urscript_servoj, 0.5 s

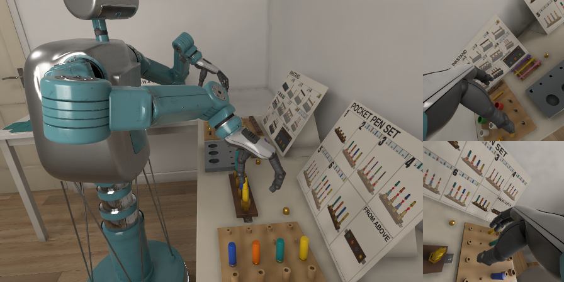R joints 107 71 -110 122 -133 75 -90, 494 -363 141, 3 -1 -100, 87 -49 3, 62, tips 15 5 125, 24 82 126, 6 82 125. L joints 51 48 -23 143 52 -114 56, 409 238 225, 0 0 -100, -100 0 0, 96, tips 15 12 123, 21 -106 124, 4 -106 125. Torso joints 289. Base. Camera 388 -909 492, 0 92 -40, 100 -3 -7
servoj([1.8658, 1.2311, -1.9156, 2.1233, -2.3236, 1.3146, -1.5747]) # right
rq_move(89) # right
set_thumb([0.015, 0.005, 0.125]) # right
set_index([0.024, 0.082, 0.126]) # right
set_middle([0.006, 0.082, 0.125]) # right
servoj([0.8839, 0.8353, -0.4072, 2.5037, 0.9053, -1.9978, 0.9755]) # left
rq_move(0) # left
set_thumb([0.015, 0.012, 0.123]) # left
set_index([0.021, -0.106, 0.124]) # left
set_middle([0.004, -0.106, 0.125]) # left
set_torso([0.289])
set_base([0.000, 0.000, 0.0000])

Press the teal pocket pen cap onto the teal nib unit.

servoj([1.7882, 1.3442, -1.9225, 1.8942, -2.3744, 1.0435, -1.7736]) # right
rq_move(178) # right
set_thumb([0.015, 0.024, 0.125]) # right
set_index([0.024, 0.066, 0.126]) # right
set_middle([0.006, 0.066, 0.125]) # right
servoj([0.8838, 0.8356, -0.4077, 2.5028, 0.9047, -1.9978, 0.9750]) # left
set_base([0.000, 0.000, -0.0001])
